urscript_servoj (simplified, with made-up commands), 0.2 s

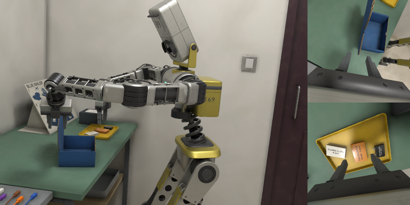R joints 81 81 -96 104 85 -76 47, 378 -423 874, 0 0 -100, -41 -91 0, 70. L joints 91 34 -89 60 117 -79 -67, 574 161 1001, 0 -50 -87, -100 2 -1, 44. Torso joints 411. Base. Camera 457 1539 1376, -18 -96 -19, -98 17 7
right: servoj([1.4126, 1.4209, -1.6672, 1.8086, 1.4913, -1.3313, 0.8234])
right: rq_move(93)
left: servoj([1.5953, 0.5965, -1.5545, 1.0493, 2.0475, -1.3867, -1.1732])
left: rq_move(152)
set_torso([0.411])
set_base([0.000, 0.000, 0.0000])

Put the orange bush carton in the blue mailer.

right: servoj([1.4104, 1.4233, -1.6685, 1.8082, 1.4881, -1.3276, 0.8158])
set_base([0.000, 0.000, -0.0001])
